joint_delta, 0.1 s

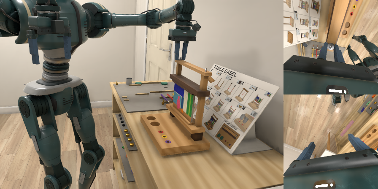R joints -11 125 25 134 122 -74 50, 302 -265 353, 0 0 -100, 0 100 0, 110. L joints 93 36 -81 76 -90 101 -3, 548 214 320, 0 -1 -100, -70 -71 1, 21. Torso joints 481. Base. Camera 895 -730 483, -47 82 -33, 86 50 4

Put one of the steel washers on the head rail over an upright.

L500500500500500500500517
